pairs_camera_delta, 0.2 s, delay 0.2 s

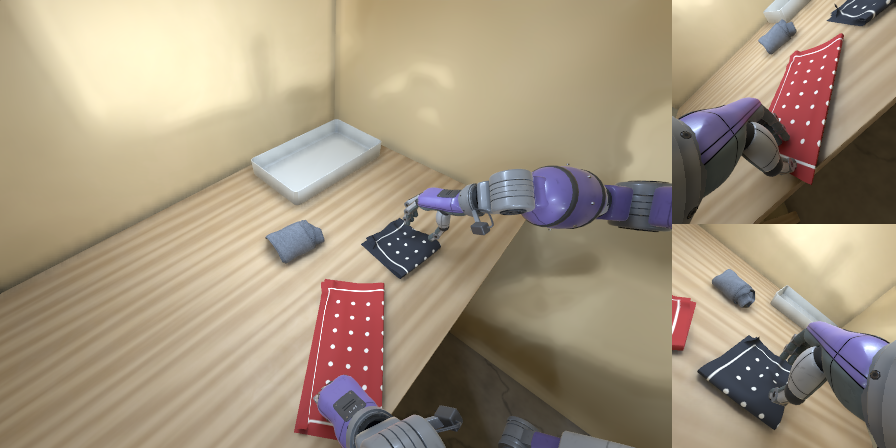R 200 9 718, -12 61 78, -73 -59 35, 50, tips 15 15 124, 21 79 125, 4 79 125, -13 80 122. L 25 317 498, 3 74 67, 59 53 -61, 30, tips 15 -24 125, 21 -69 126, 4 -69 125, -12 -70 121. Base. Camera 596, 2 -69 -72

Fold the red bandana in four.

R: position x=+0 y=+0 z=+0 grip=+1 thumb thumb_x=+0 thumb_y=+0 thumb_z=+0 index index_x=+0 index_y=+0 index_z=+0 middle middle_x=+0 middle_y=+0 middle_z=+0 ring ring_x=+0 ring_y=+0 ring_z=+0 | L: position x=+56 y=+0 z=+6 rotation rx=+0.1 ry=-12.2 rz=-12.7 grip=-1 thumb thumb_x=+0 thumb_y=+0 thumb_z=+0 index index_x=+0 index_y=+0 index_z=+0 middle middle_x=+0 middle_y=+0 middle_z=+0 | base forward=+0 left=+0 turn_left=+0.0
